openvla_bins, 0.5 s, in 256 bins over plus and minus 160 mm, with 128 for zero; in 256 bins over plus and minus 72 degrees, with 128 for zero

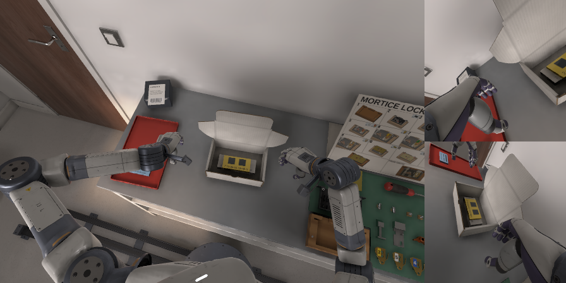R 274 98 829, 3 44 90, -55 -74 38, 47, tips 15 16 124, 21 78 125, 4 77 125, -13 78 122, -27 80 109. L -136 40 908, 4 43 90, -20 89 -42, 67, tips 15 -6 124, 21 -88 125, 4 -88 125, -13 -88 122, -28 -89 109. Base. Camera 946, -4 -44 -90

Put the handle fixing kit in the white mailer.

128 128 128 128 128 128 125 128 128 128 128 128 128 128 128 128 128 128 128 128 128 128 32 158 147 128 129 129 160 128 125 128 128 130 128 129 128 128 128 130 128 128 129 128 128 128 128
